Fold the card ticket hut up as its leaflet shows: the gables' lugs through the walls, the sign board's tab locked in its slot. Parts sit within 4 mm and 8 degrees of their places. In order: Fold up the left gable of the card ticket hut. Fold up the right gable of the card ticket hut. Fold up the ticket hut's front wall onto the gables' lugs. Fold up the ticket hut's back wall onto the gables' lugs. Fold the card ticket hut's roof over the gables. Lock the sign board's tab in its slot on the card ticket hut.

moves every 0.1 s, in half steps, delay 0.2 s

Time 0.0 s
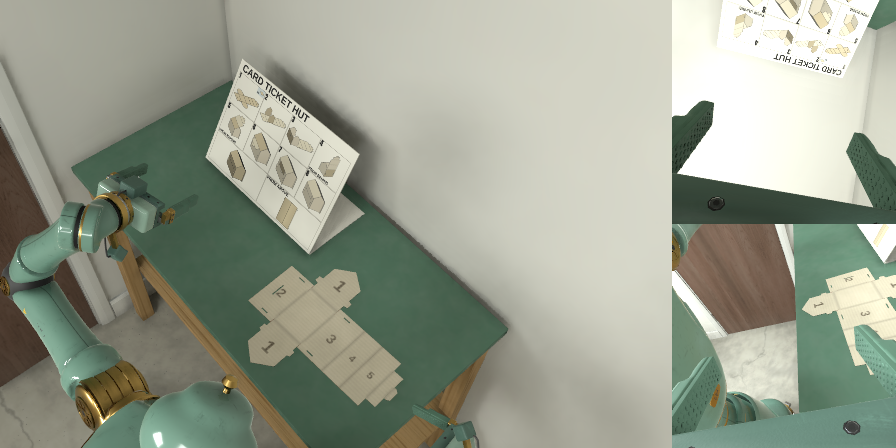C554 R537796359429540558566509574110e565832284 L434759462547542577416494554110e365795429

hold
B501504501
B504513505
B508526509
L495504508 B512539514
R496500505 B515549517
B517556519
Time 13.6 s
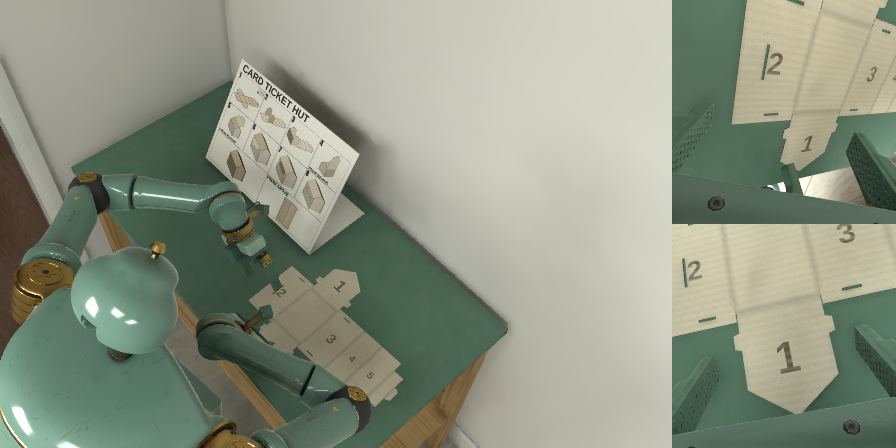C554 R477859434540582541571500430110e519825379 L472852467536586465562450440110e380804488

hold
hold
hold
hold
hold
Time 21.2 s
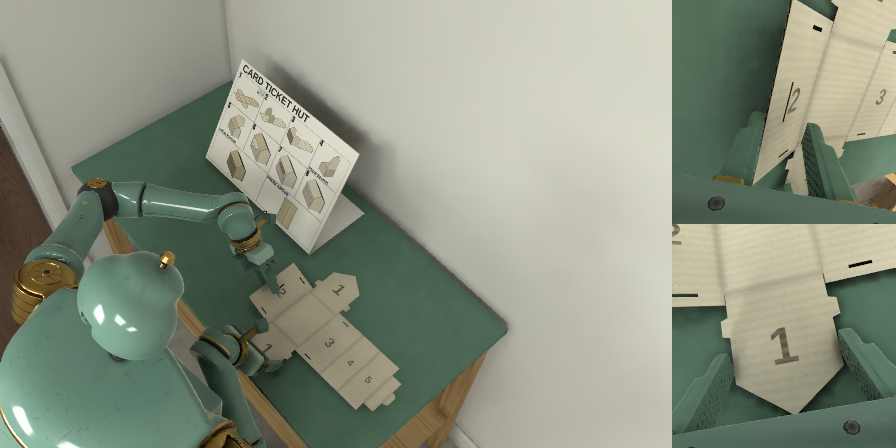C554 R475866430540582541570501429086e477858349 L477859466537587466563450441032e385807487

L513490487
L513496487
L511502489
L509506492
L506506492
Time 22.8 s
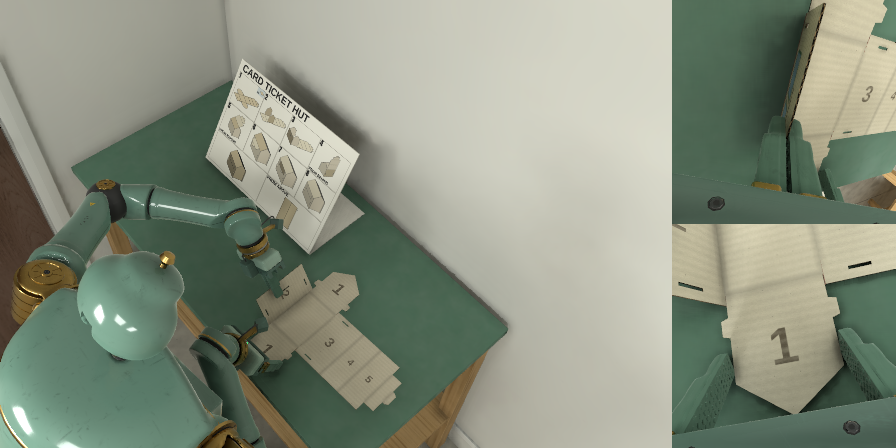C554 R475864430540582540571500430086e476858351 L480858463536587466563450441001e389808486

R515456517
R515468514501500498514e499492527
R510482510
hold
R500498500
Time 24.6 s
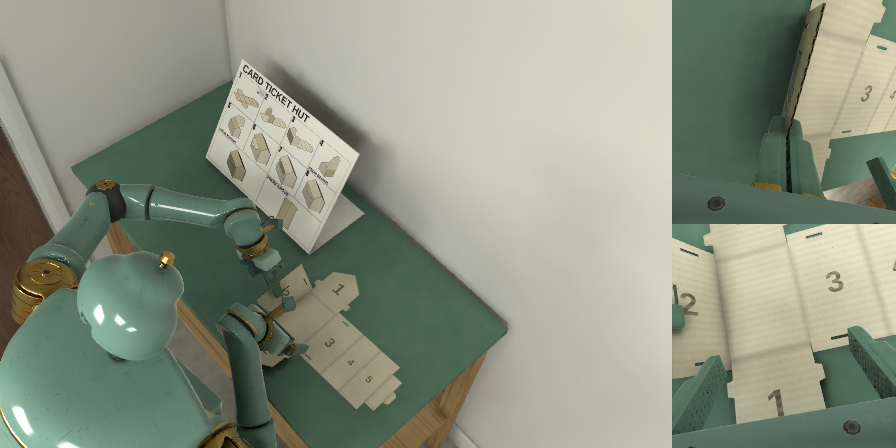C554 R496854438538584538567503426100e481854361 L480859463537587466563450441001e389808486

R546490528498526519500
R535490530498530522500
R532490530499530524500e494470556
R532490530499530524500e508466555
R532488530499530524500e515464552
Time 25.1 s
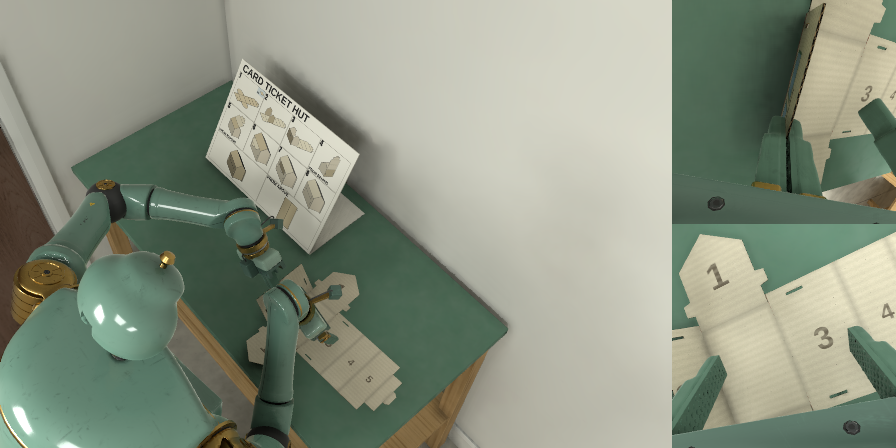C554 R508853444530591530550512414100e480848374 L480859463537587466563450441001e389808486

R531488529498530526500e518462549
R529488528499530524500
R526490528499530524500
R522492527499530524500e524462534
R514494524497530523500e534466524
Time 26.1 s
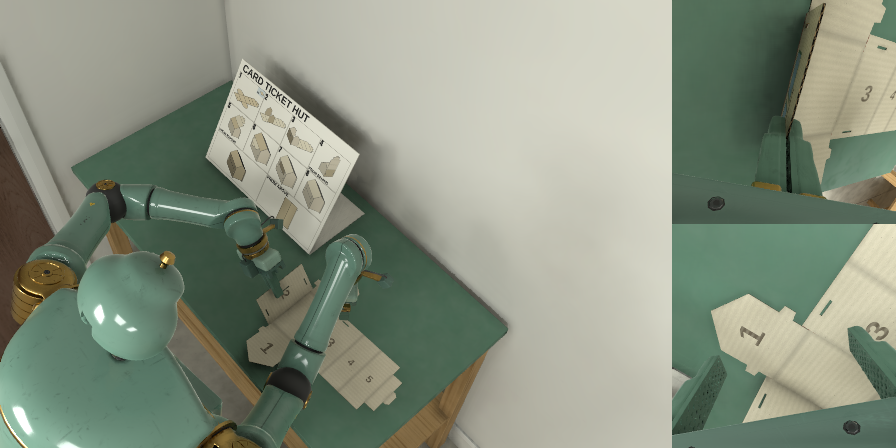C554 R519850459497598518491517402100e493830392 L480859463537587466563450441001e389808486

R502498517499528527500e547476498
R502498517499530524500e546478496 L500498497501500498500
R502496520499530524500e545476494 L498496496504500498500
R502498520499530524500e534476499 L497494498505500496500
R502498520500530526500 L497494498506500495500
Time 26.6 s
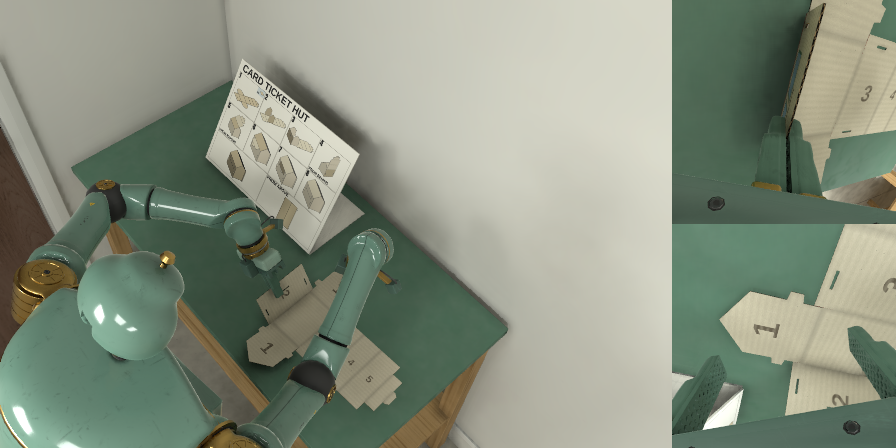C554 R520849464478596519459509409100e505823391 L480858462537587467563450440001e388808486

R502498520500530526500 L498492496506500492500
R500502520499528524500 L496494495505500494500
R496510522498524522500 L497494498506500495500
R488524521499520517500 L498496499505500496500
R484534521500516513500 L498496499
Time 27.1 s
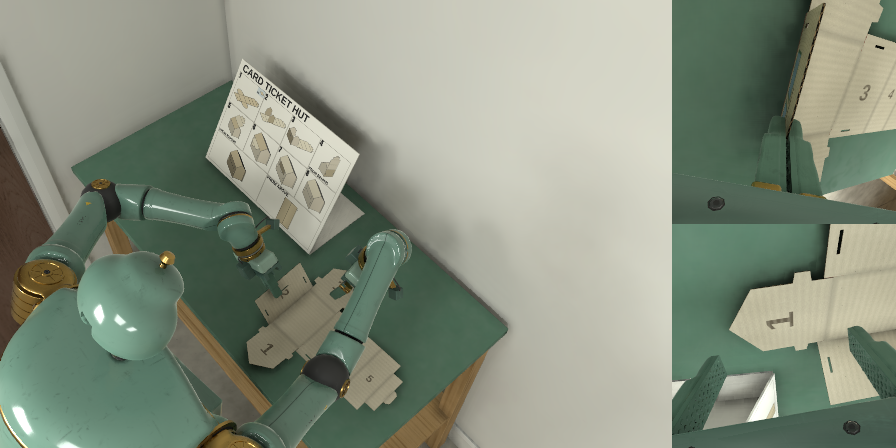C554 R520850470462589525437495423100e508818393 L480857462542586472560450437001e386808486

R485534516500512510500 L498498499501500498500
R490524510501508506500
R495512504
hold
hold
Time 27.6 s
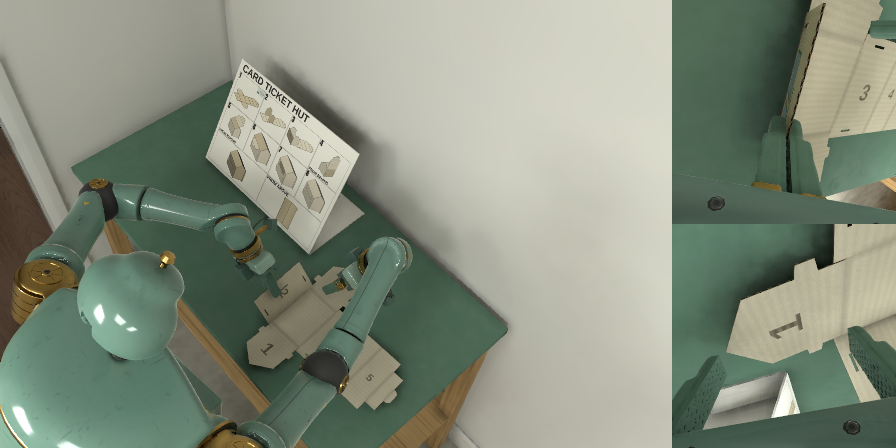C554 R517857474458586529430489429100e507818393 L479856462543586473559450437001e385808486

hold
hold
hold
R498498499
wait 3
R499502502
R499508504
R499512504
R496512502
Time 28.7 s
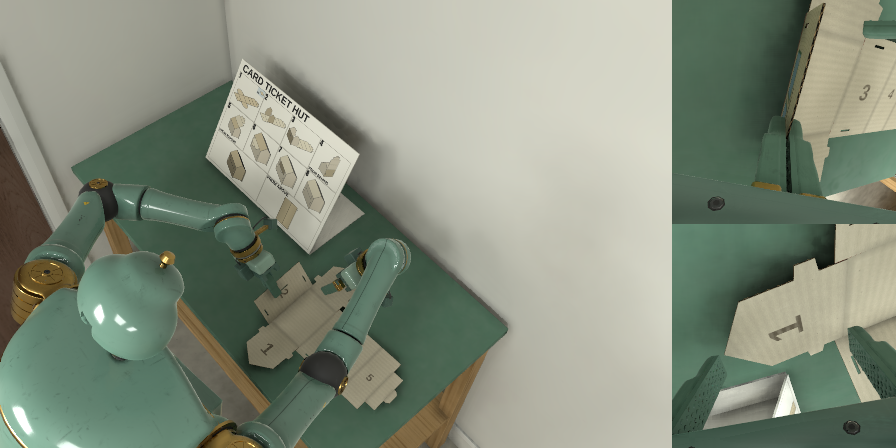C554 R517858474458586529430490429100e507818394 L479856462543586473559450437001e385808486

R492508497
R489504491
R490496490 L501500498499500502500
R492492491 L500502500496500505500
R491488493 L503502502496500505500
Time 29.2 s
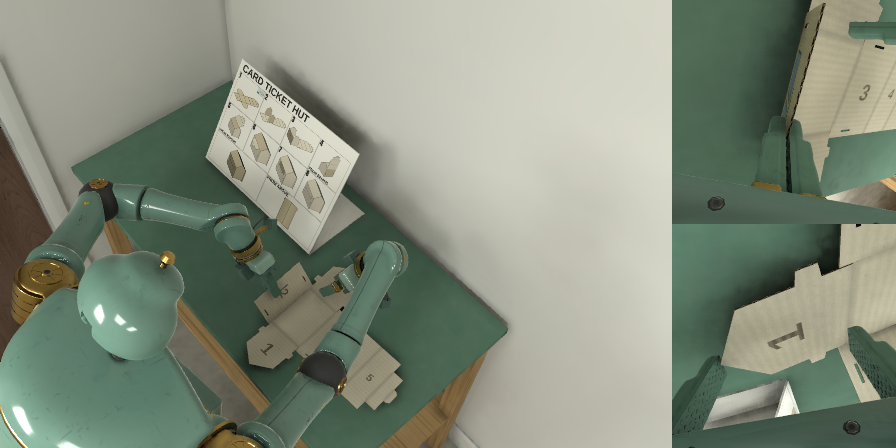C554 R515860474458586529430490429101e506821393 L479857461543586472560450437001e385808486

R491486493499500502500 L505504504495500504500
R489482491 L506504505495500504500
R486478489 L506504505494498505500
R481474485 L505502504496498505500
R479470481 L505500504499500502500
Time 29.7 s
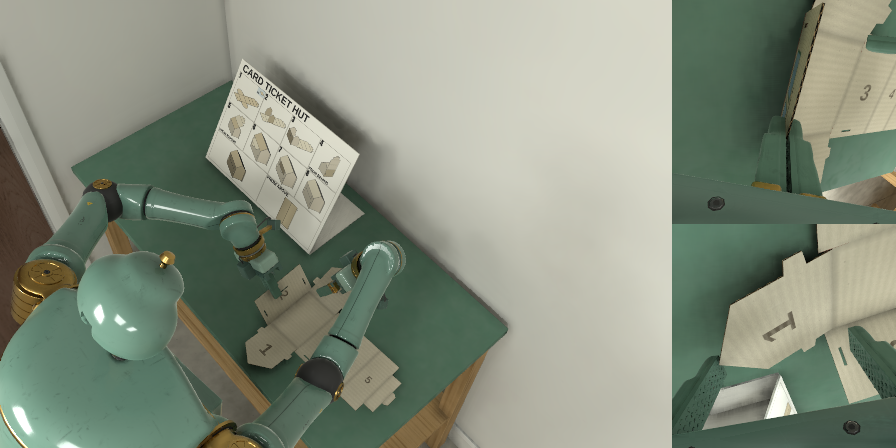C554 R514856472459586530430490430101e504823391 L480858462537587467562450440001e388808486

R476464476
R471460472e506518482
R466462469e521518473
R466466466e529516469
R466472466e531514466
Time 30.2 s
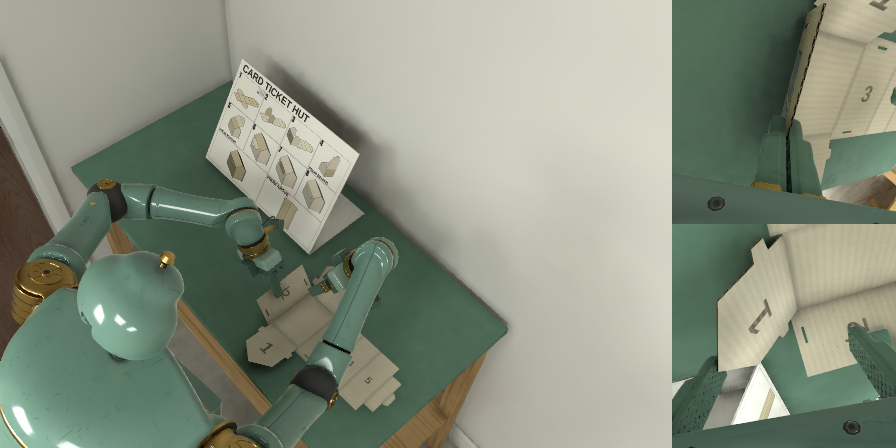C554 R507846465459586530430490430100e505829387 L480858462536587466563450441001e389808486

R466480466e533510465
R467486467
R470492470 L498500499
R478494476
R485496483
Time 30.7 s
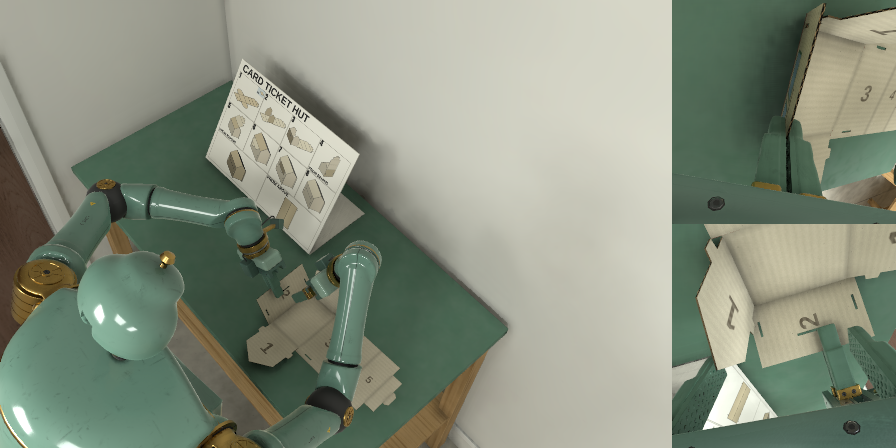C554 R499842458459586530430490430100e511832379 L480858462536587466563450441001e389808486

R492498491
hold
hold
hold
L501500498502500504500
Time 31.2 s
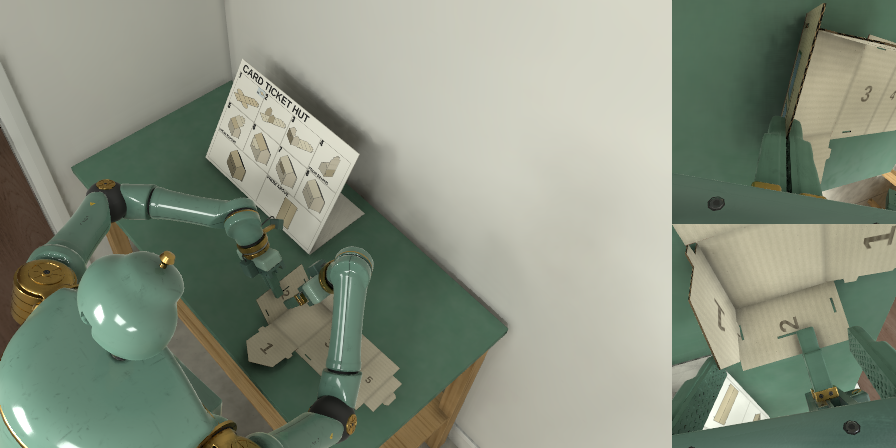C554 R497841455458586529430490429100e512833377 L480858462536587466563450441001e389808486

L501498498505500506500
L502498497508500509500
L504498495511500511500
L505498494512500514500
L504498495512500514500
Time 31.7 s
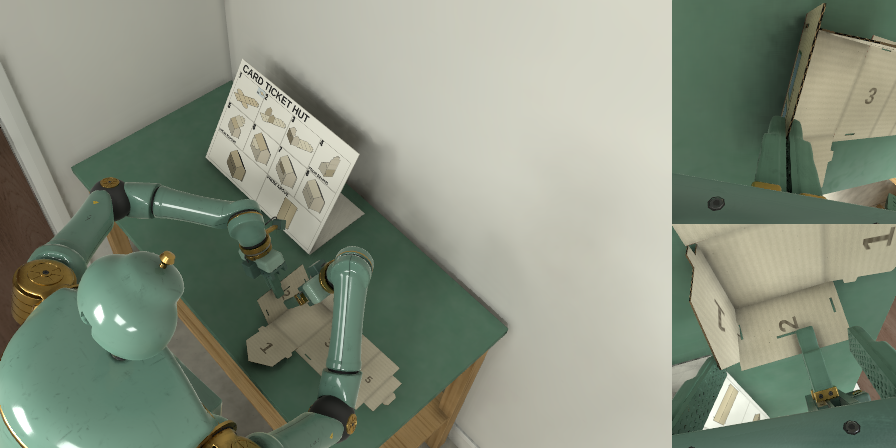C554 R497841455458586529430490429100e512833377 L481858462531590471566457438001e393805486

L502498497511500511500
R498498499 L501498498508500509500
R501490498 L500500497
R505480494500500500460
R502470481501500496500
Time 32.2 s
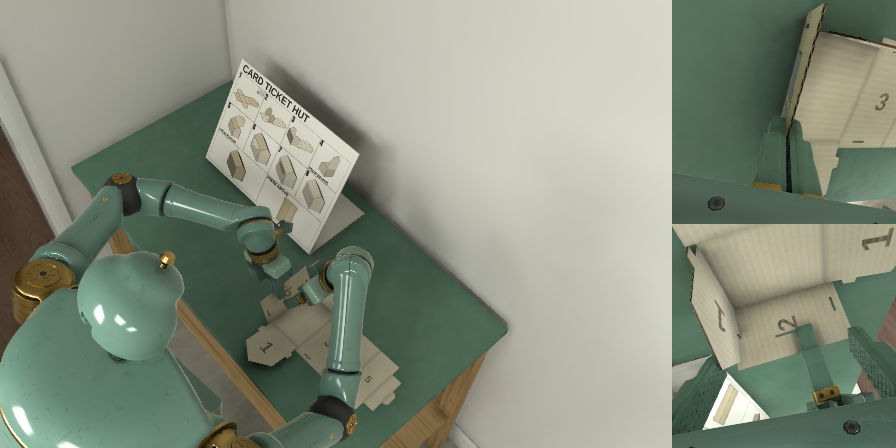C554 R497840455458586529430490429100e512833377 L482858461523595478569468435001e399802486

R496468466503500490500
R473476441507500485500e541500453
R462490422509500479500e539510439
R451506416509500479500e523518442
R444520426506500482500e505526451
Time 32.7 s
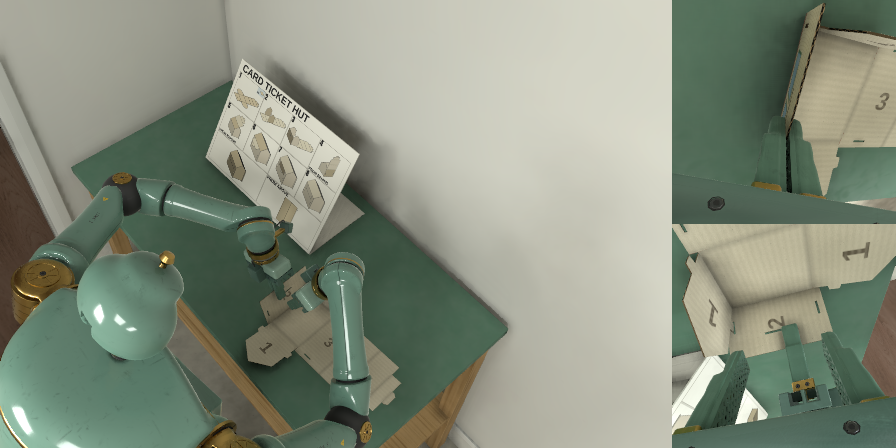C554 R492835441471589535429504430060e521832369 L482858461523595478569468435001e399802486

R433540440503500490500e481538462 L500500500
R424556454501498496500e459550468
R423564463e440556469
R426564468e430556466
R444564477e433550463
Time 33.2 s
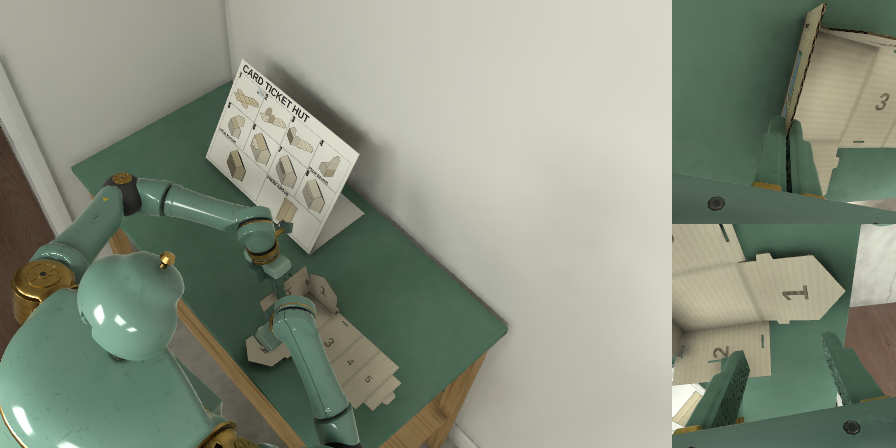C554 R476846429477590537429511430060e514843358 L482857461523595478569468435001e399802486

R467560487e441542462
R488546496e459526471
R497528500e476514482
R502514501e489506491
Re495502496
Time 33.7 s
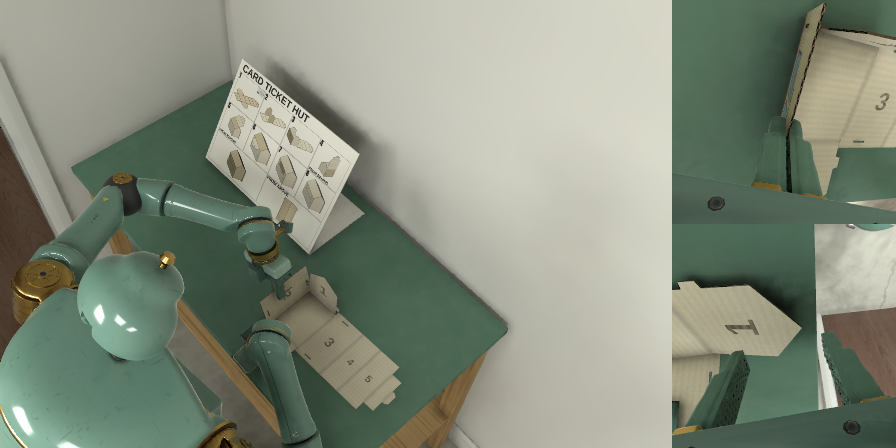C554 R468859426477590537429510430060e501852350 L482857461523595478569468435001e399802486

hold
hold
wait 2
R500504500
R502508501
R505512504
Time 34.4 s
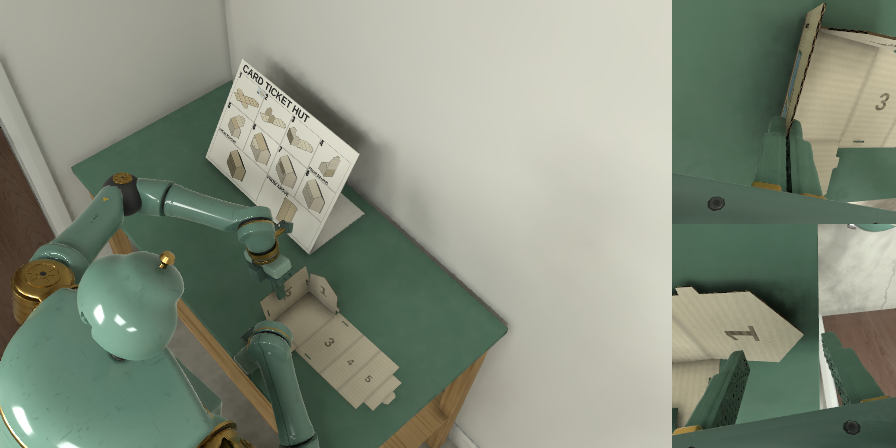C554 R469860426477590537429510430060e500853349 L482858461523595478569468435001e399802486

R505512506
R507510508500502500500
R508504509
R510494510
R510486510
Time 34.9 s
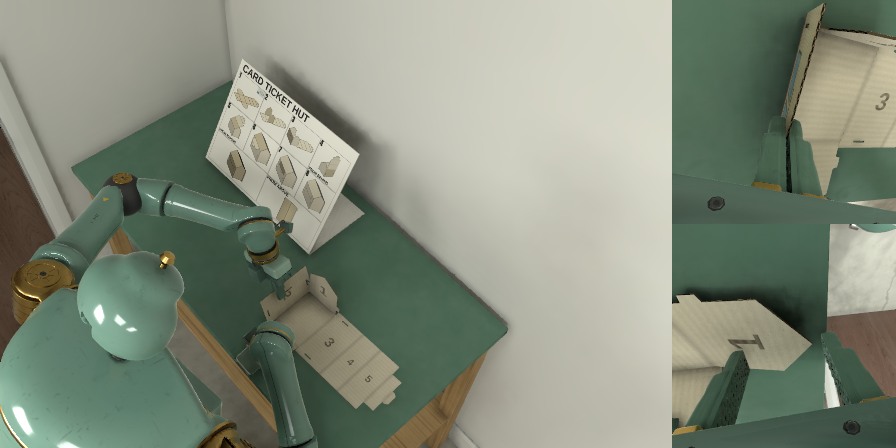C554 R470863428477590537429510431060e499853349 L482858461523595478569468435001e399802486

R510474510502500501500
R513466513
R518458516502500504500e522484527 L498500496499500502500
R521456522502500504500e522480530
R525456527504500505500e524478531
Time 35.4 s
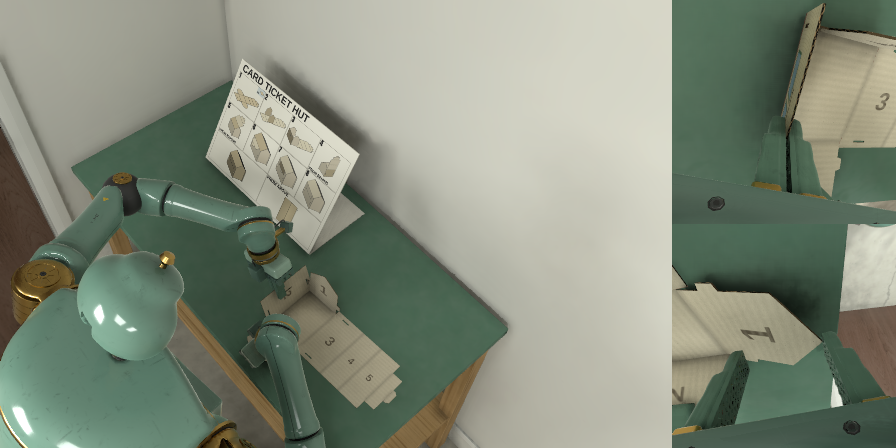C554 R473856431475589537429509430061e504850354 L482858462524595479569468435001e399802486

R530458530504500505500e524476531
R531464532504500505500
R531468535505500504500
R531474535503500502500
R533480533
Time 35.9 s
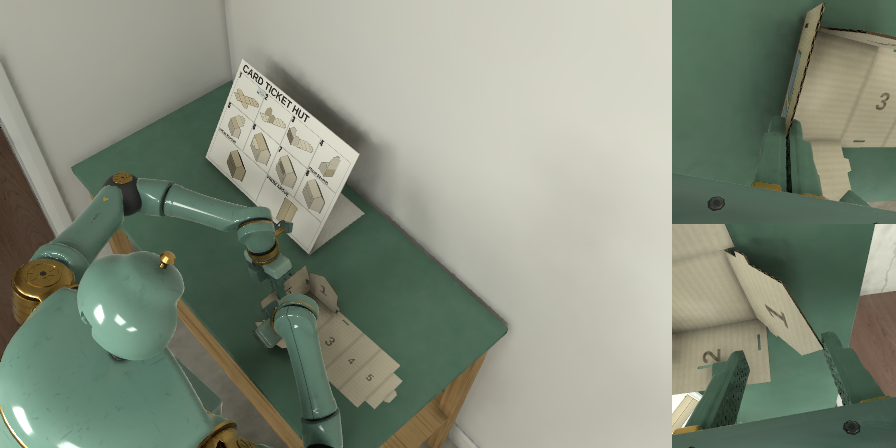C554 R480847438471587539429507430060e510844362 L482858461524595479569468435001e399802486

R534486531502500501500e503488522
R531490529
R524494524
R519496518
R508498509
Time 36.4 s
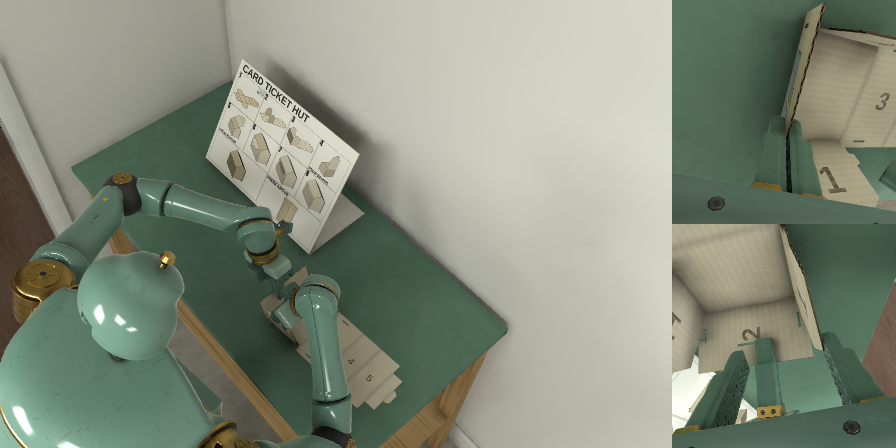C554 R488842446469586540429507430060e512840368 L482858461524595478569468435001e399802486

hold
hold
hold
hold
R498500496
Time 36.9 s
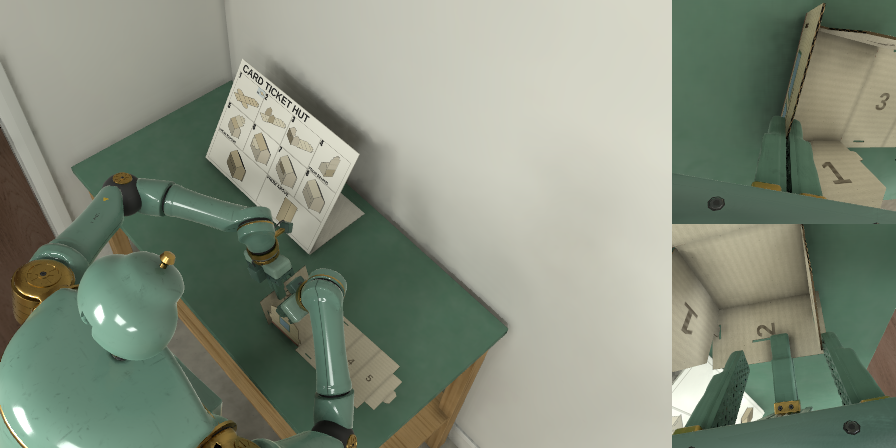C554 R489842448469586540429507430060e512839368 L482858461524595478569468435001e399802486

hold
R498498496
R497498498 L500500497500500503500
L500500497504500505500
L501500496508500509500
L504500495510500513500
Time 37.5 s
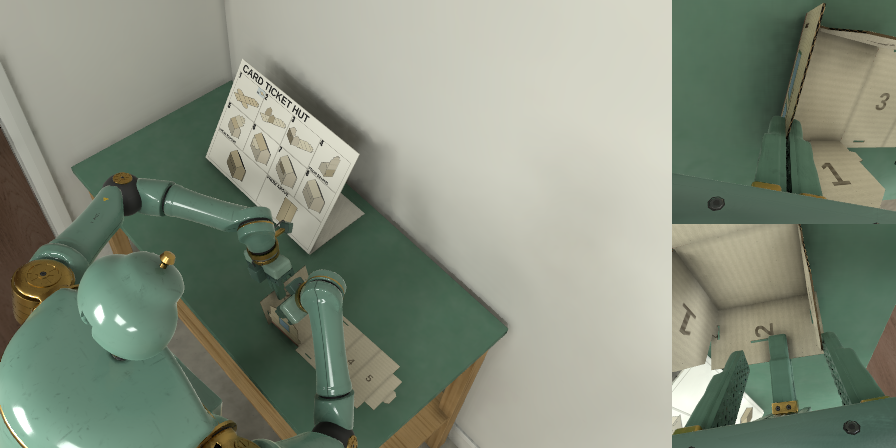C554 R489842447469586540429507430060e512839368 L482857461522595480570470435001e400801486

L505500494512500514500
L505500494512500514500
L504500495509500512500
R501498498 L501500498507500508500
R510492490 L500500500504500505500
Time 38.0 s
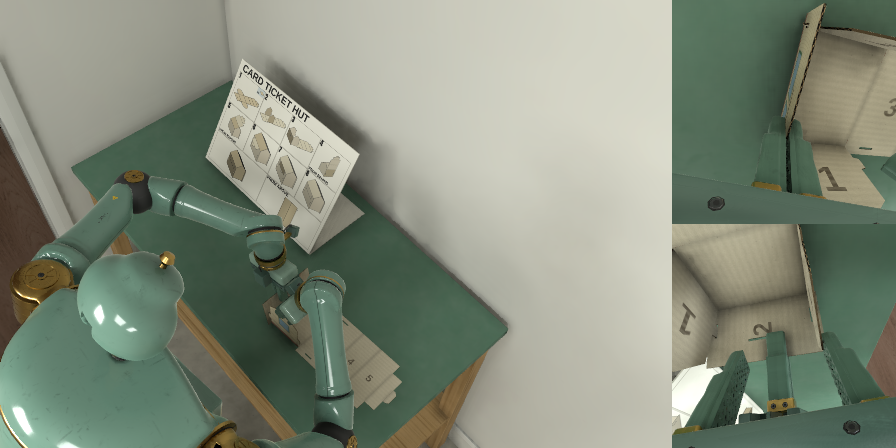C554 R489842447469586540429507430060e512839368 L483857460512599489572484433001e408796485

R520484478500500500480
R535476461501498498500e535488471
R548472451505492496500e541488461
R551480451509484495500e533494455 L500502497502502504500
R548494454512476491500e520504452 L501502496504502505500
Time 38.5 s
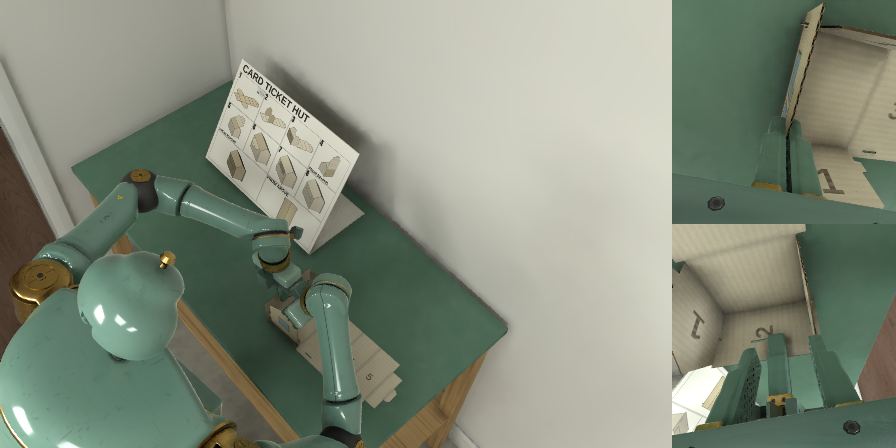C554 R496838440470586541431509429040e519837362 L483857460510599491573486433001e409796484

R546502457514470488500e507512455 L502500494507500508500
R545506459514468488500e502514456 L502500494509500512500
R545508459515468487500e499514459 L504502495509500512500
R545508459515468487500e498514460 L504502495509500512500
R543508460517468488500e497512462 L502502497508500509500
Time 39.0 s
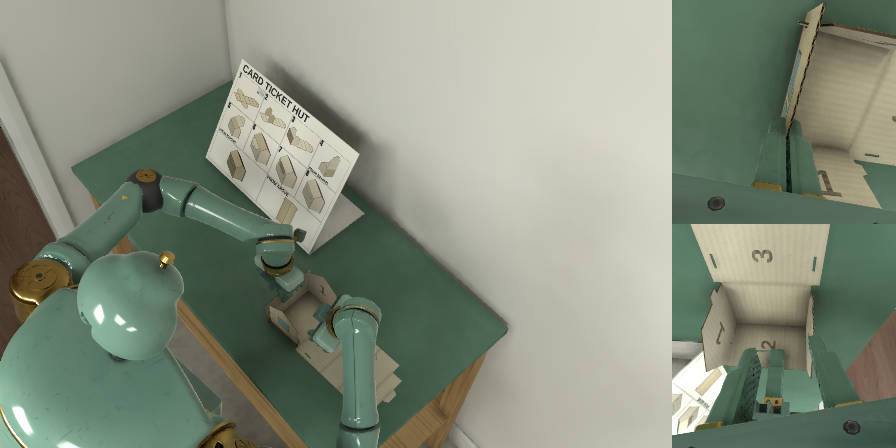C554 R508838429467584544453526416040e521840350 L484857459503600497573496432001e415793482

R545508459517468488500e498508463 L502502497507500508500
R545508459515468487500e507500458 L501502498505500506500
R543508460515468487500e509496459
R543510465515468487500 L498504499499500502500
R542512469515468487500e504500472
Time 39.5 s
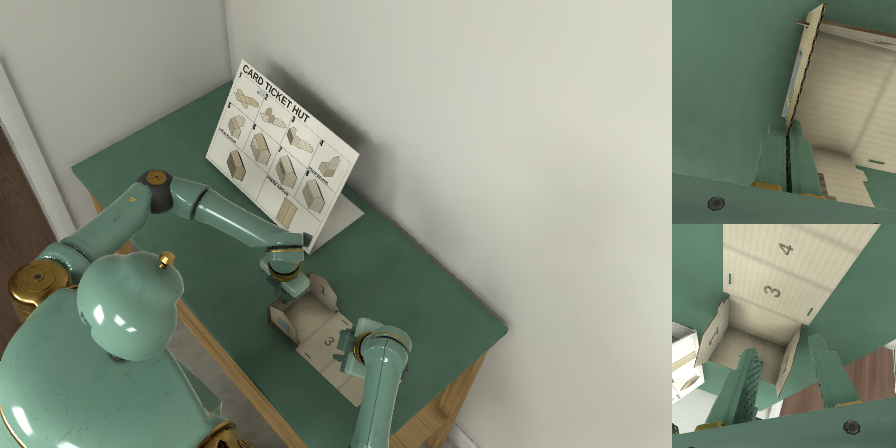C554 R519840419464581546480541411040e522842339 L485856458498600502573503432001e419791480

R540514475517466488500e507496475 L497504500497500500500
R540514478517468488500 L499502502497502500500
R540514478515468487500e506494482
R537514478515468487500e507494485
R539514479517468488500e507494488 L498502499
